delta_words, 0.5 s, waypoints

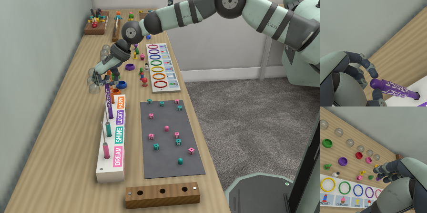R 83 270 1217, 0 100 0, -89 0 46, 81, tips 13 -10 103, 18 89 104, 3 90 105, -11 90 102. L -181 433 792, 0 100 0, 96 0 30, 8, tips 11 -25 90, 20 -53 92, 5 -37 60, -9 -35 53. Base. Camera 600, -1 54 84, 100 1 0

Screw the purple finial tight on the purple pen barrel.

R right 0 tipaway 0 L right 0 close 8t505493498i496508498m500500499r500500500 B500500500
